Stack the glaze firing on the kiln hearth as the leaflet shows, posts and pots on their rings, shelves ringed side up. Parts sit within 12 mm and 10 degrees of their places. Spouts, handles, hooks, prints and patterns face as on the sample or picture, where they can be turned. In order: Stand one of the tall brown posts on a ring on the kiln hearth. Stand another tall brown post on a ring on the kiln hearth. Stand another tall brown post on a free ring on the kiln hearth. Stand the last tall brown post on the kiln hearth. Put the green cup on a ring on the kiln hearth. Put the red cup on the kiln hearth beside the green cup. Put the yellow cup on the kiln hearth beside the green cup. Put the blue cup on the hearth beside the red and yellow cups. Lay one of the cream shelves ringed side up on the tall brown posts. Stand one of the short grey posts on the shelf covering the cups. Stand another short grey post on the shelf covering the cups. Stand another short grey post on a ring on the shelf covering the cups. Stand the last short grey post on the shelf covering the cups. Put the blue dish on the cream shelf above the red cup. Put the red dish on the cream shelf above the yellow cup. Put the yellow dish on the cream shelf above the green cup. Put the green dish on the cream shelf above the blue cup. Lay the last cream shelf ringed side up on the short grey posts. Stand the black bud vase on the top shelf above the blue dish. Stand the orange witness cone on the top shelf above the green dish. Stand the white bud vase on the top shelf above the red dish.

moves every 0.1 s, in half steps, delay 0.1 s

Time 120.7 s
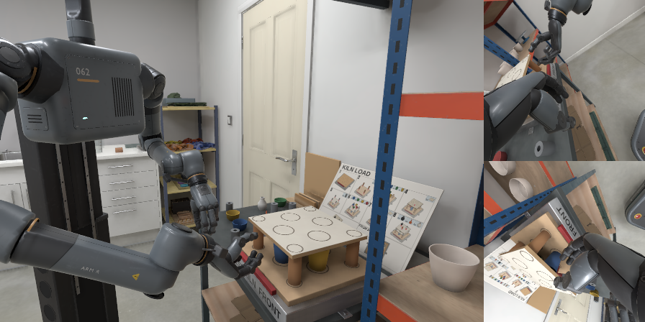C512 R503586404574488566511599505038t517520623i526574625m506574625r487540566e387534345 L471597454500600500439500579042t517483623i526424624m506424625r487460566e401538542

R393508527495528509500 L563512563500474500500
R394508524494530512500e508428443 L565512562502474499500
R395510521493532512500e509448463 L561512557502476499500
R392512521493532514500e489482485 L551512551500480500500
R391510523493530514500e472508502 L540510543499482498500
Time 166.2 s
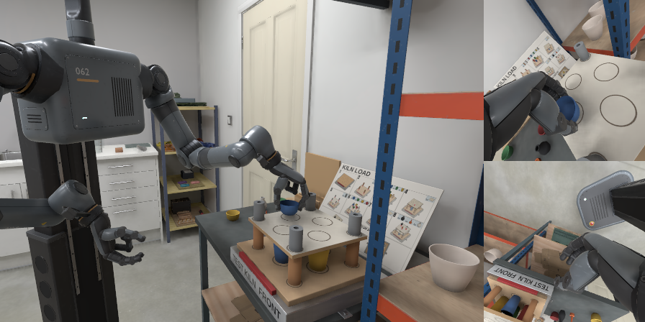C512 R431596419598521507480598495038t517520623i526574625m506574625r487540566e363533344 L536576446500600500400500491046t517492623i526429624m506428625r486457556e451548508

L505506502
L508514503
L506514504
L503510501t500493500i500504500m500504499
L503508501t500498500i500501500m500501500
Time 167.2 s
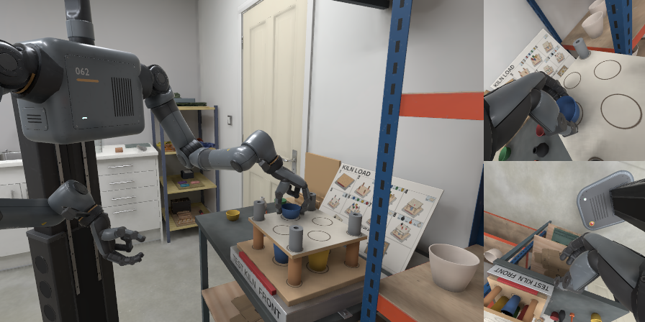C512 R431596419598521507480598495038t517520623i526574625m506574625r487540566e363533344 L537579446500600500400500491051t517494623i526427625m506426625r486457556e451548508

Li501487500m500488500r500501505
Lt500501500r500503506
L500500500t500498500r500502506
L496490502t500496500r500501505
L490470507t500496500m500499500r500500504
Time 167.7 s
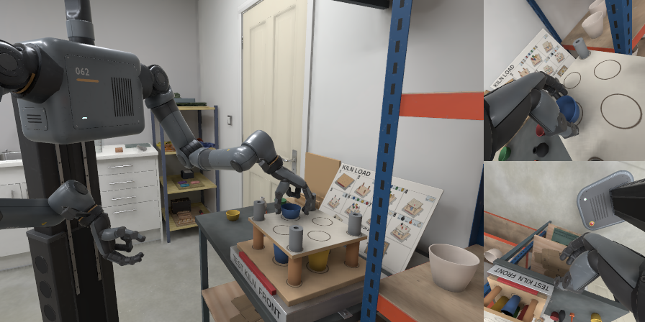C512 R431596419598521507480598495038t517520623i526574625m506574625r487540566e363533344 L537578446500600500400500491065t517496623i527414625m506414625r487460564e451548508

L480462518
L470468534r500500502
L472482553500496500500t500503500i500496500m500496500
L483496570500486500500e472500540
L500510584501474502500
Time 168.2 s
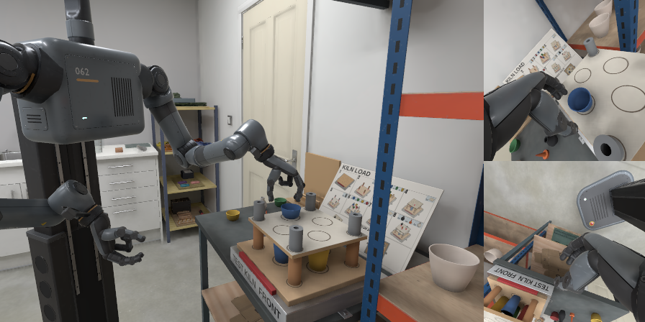C512 R430596419598521507480598495038t517520623i526574625m506574625r487540566e363533344 L531572458500600500401500486068t517496623i527411625m506411625r487460567e445549516

L517524596501468502500
L531534596500466500500
L538540593500464500500
L544546588500464500500e508496503
L549554583502464499500e517494499
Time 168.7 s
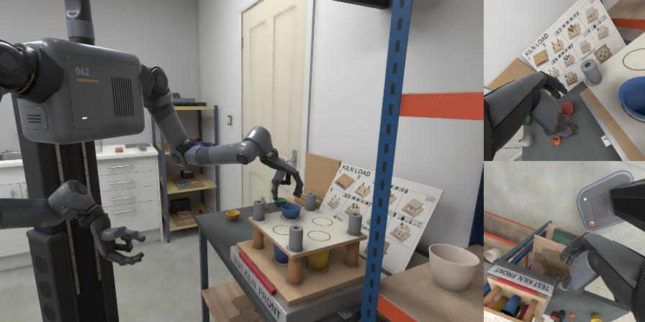C512 R430596419598521507480598495038t517520623i526574625m506574625r487540566e363533344 L539581483499600499411499454070t517497623i527410625m506410625r487460567e442548520

L550560576502470499500e521494497
L545566567500484500500
L537570553
L523574533
L509570518501500497500
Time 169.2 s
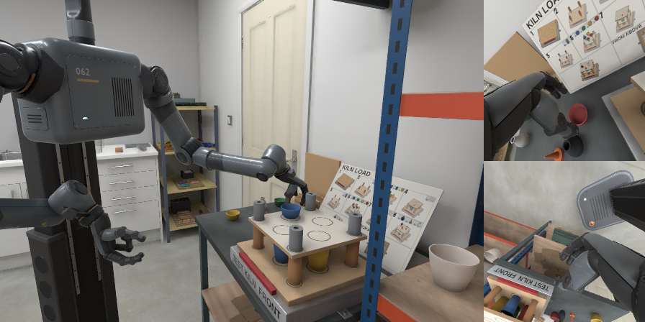C512 R431596419598521507480598495038t517520623i526574625m506574625r487540566e363533344 L551600500499600500418499442070t517497623i527410625m506410625r487460567e446547519

L500562504
L496542497
L498518496
hold
L500500500
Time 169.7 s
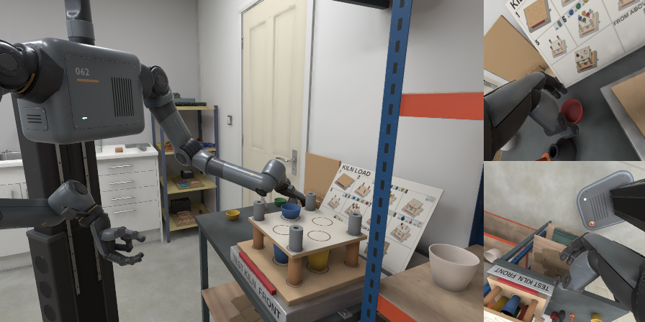C512 R431596419598521507480598495038t517520623i526574625m506574625r487540566e363533344 L550610500500600500418500442070t517497623i527410625m506410625r487460567e446548517

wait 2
L500512500
L502526499
L502530499
L501528497t500496500i500502500m500503500
L499522498t500494500i500505500m500505500
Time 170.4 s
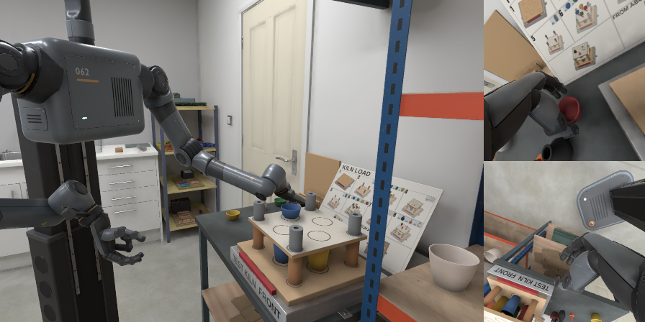C512 R431596419598521507480598495038t517520623i526574625m506574625r487540566e363533344 L551615500500600500418500442070t517497623i527410625m506410625r487460567e447548516

L500512500t500494500m500505500
L501504502t500495500i500505500m500505500
Lt500495500i500505500m500505500
L500500500t500496500i500505500m500505500
Lt500496500i500505500m500505500
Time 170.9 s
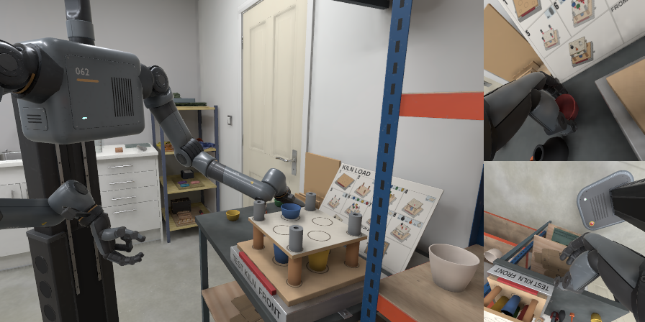C512 R431596419598521507480598495038t517520623i526574625m506574625r487540566e363533344 L551617500500600500418500442054t517488623i527418625m506418625r487460567e447548515

Lt500496500i500505500m500505500
Lt500496500i500505500m500505500
Lt500501500i500505500m500501500
Li500502500
Lt500496500m500502499r500500499
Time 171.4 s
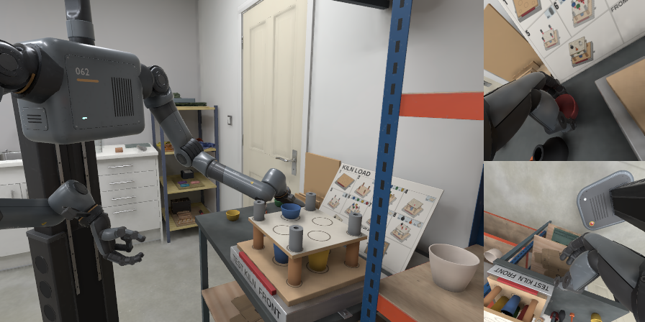C512 R431596419598521507480598495038t517520623i526574625m506574625r487540566e363533344 L551617500500600500418500442048t517488623i526424625m506422625r487460567e447548515

Lt501490500i500502500m500504499r500500497
Lt501487499i500503499m500505499
Li500504499m500505499r500500497
L500496500i500506499m500507499r500500497
L500478500t500491499r500500497
L499456498500504500500i500505500r500500497e496496520
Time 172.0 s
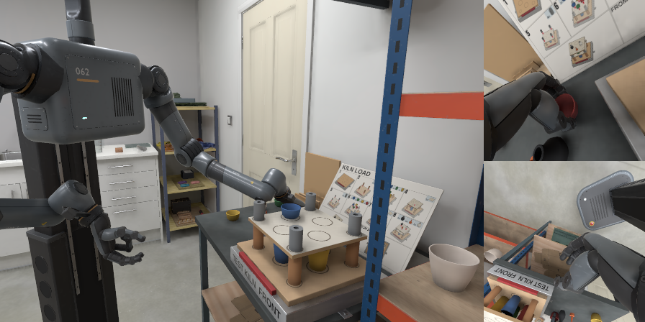C512 R431596419598521507480598495038t517520623i526574625m506574625r487540566e363533344 L551616500500600500418500442045t517485624i526424624m506423625r487460562e447548515

L497434495500506500500m500506499r500500497e495494527
L498416492501506502500
L500400487501508502500t500491499r500499498
L501394479500508500500r500499498
L500394473500508500500i500504499m500505499
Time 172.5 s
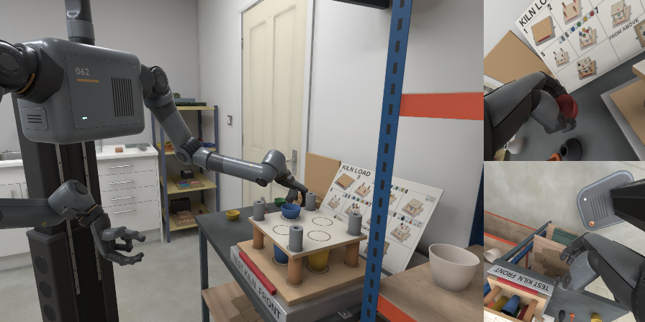C512 R431596419598521507480598495038t517520623i526574625m506574625r487540566e363533344 L551595498500600500415500447045t517485624i526424625m506423625r487459559e446546521

L501396464500508500500r500499499
L501404451501508502500e530488492
L501414437501508502500e538488482
L500430420500508500500r500499499e538492468
L500446407498508501500
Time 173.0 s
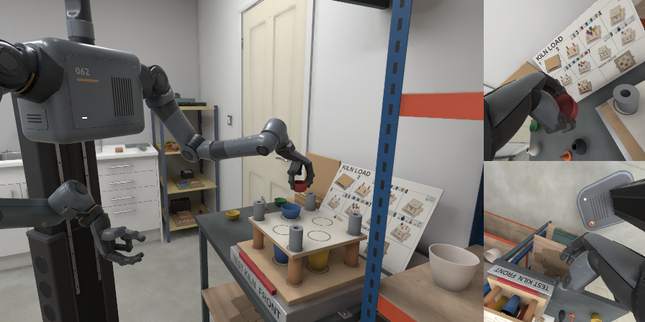C512 R431596419598521507480598495038t517520623i526574625m506574625r487540566e363533344 L551568485500600500411500454045t516485624i526424624m506423625r487458557e454544517

L500462398498508501500
L500474394500508500500
L499482392501508502500
L499486392500510500500
L500490389500510500500
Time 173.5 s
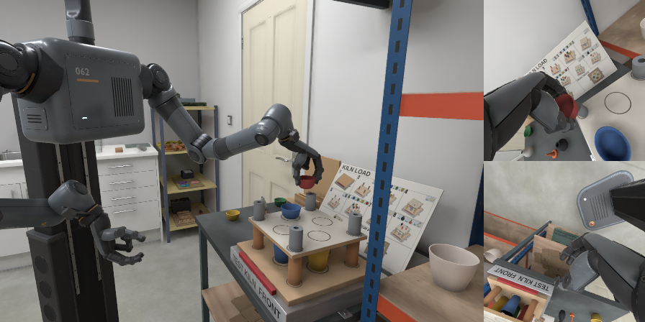C512 R431596419598521507480598495038t517520623i526574625m506574625r487540566e363533344 L550560456500600500408500461045t516485624i526424624m506423625r486457556e464541500

L499494392500508500500e528480438
L499498392498508501500e524478440
L500506398497508499500
L500518411499506498500
L499532429500506500500
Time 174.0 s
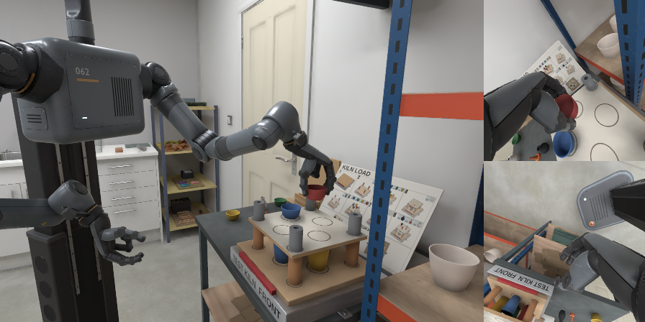C512 R431596419598521507480598495038t517520623i526574625m506574625r487540566e363533344 L550560426500600500405500468045t516485624i526424624m506423625r486457556e469536483

L498548450498506501500e503494479
L498560468497506499500e506496499
L500556487499504498500e503498507
L500546496500504500500
L499526498
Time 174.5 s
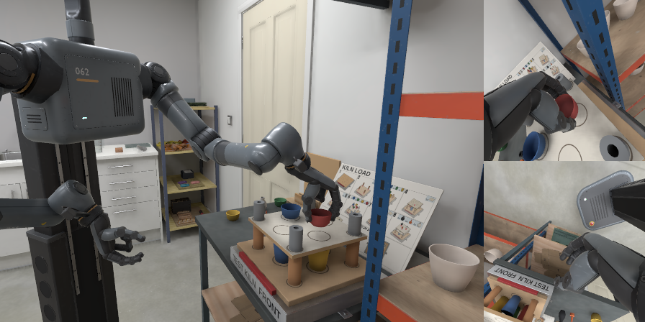C512 R431596419598521507480598495038t517520623i526574625m506574625r487540566e363533344 L550573416500600501404500473045t516485624i526424624m506423625r486457556e470535480

hold
hold
hold
hold
L501506502t502491499
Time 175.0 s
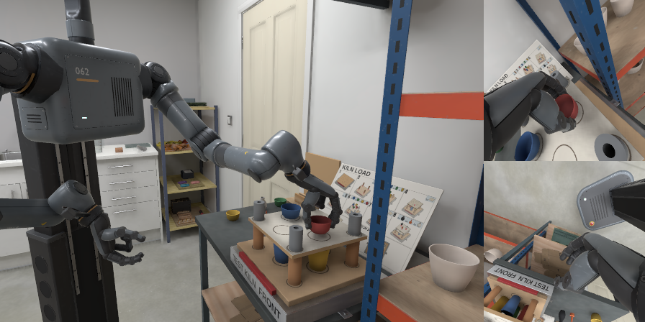C512 R431596419598521507480598495038t517520623i526574625m506574625r487540566e363533344 L549575416500600500404500474045t516485624i526424624m506423625r486457556e469535480

L503514501
L502514499
L500508500t500494499i500503500m500504499
L500506500t500498500i500501500m500501500
Lt499500500i500499500m500499500
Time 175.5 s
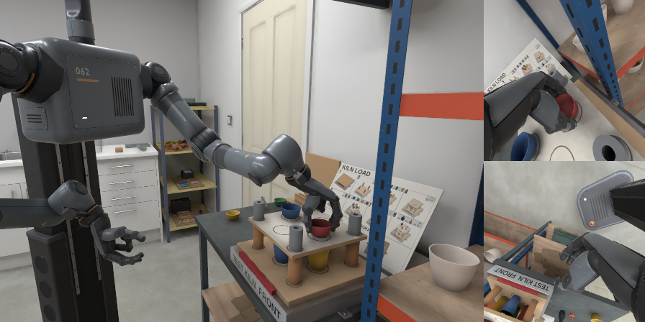C512 R431596419598521507480598495038t517520623i526574625m506574625r487540566e363533344 L550578416500600500404500474045t518485624i526424625m506423625r486457556e469535480

L500500500t500501500i500499500m500498500
Lt500502500i500498500m500498500
Lt500502500i500498500m500498500
Lt500505500i501494500m500494500r500501502
Lt500506500i501492500m500493500r500501505
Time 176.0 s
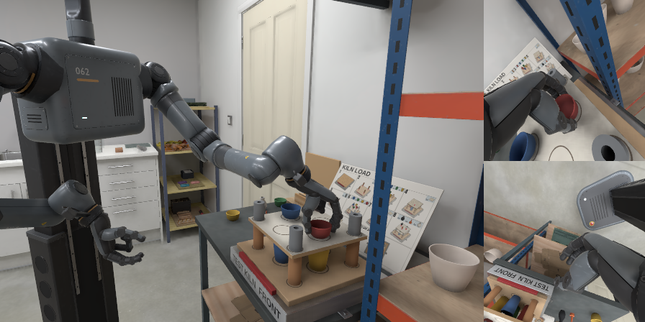C512 R431596419598521507480598495038t517520623i526574625m506574625r487540566e363533344 L550579416500600500404500474051t517488624i526422625m506420625r486458556e469535480

Lr500501505
Lt500502500r500501505
Lr500501505
L499488503r500501505
L498464505500498500500
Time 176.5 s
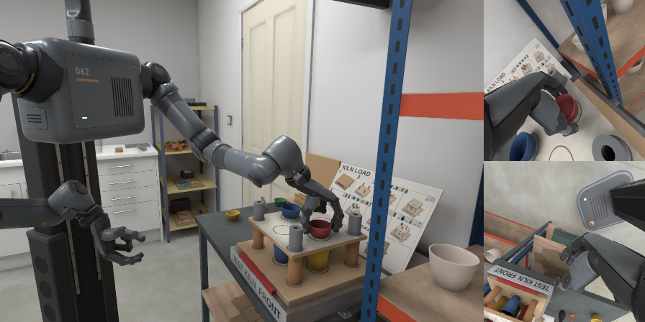C512 R431596419598521507480598495038t517520623i526574625m506574625r487540566e363533344 L550578416500600500404500474062t517493624i527414625m506414625r487460564e469535480

L492454515500494500500
L483460528500492500500
L473472551500488500500t500504500i500496500m500496500
L462482574500484500500
L454492589500482500500
